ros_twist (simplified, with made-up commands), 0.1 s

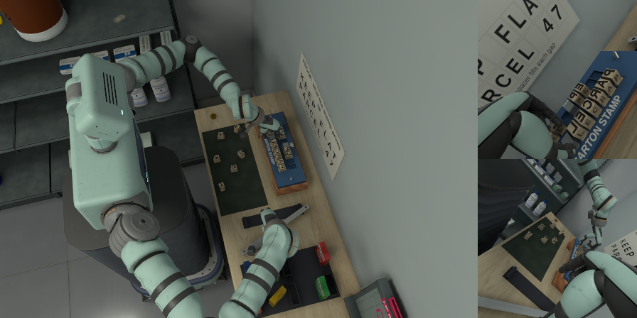R 398 -235 178, 0 1 -100, 9 100 1, 60, tips 13 -11 103, 13 88 104, 5 36 63. L 511 102 109, 0 1 -100, -98 20 0, 16, tips 12 -19 104, 13 -60 106, 5 -36 62. Base. Camera 276 -570 1321, 7 45 -89, 97 -24 -4

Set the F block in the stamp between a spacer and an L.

right_twist: {linear: {x: 0.000, y: 0.003, z: 0.001}, angular: {x: 0.00, y: 0.00, z: 0.00}}
right_gripper: {position: 0.060}
right_thumb: {thumb_x: 0.000, thumb_y: 0.000, thumb_z: 0.000}
right_index: {index_x: 0.000, index_y: 0.000, index_z: 0.000}
right_middle: {middle_x: 0.000, middle_y: 0.000, middle_z: 0.000}
left_twist: {linear: {x: -0.072, y: 0.085, z: -0.001}, angular: {x: -0.03, y: 0.03, z: -1.51}}
left_gripper: {position: 0.017}
left_thumb: {thumb_x: 0.000, thumb_y: 0.000, thumb_z: 0.000}
left_index: {index_x: 0.000, index_y: 0.000, index_z: 0.000}
left_middle: {middle_x: 0.000, middle_y: 0.000, middle_z: 0.000}
cmd_vel: {linear: {x: 0.000, y: 0.000}, angular: {z: 0.00}}
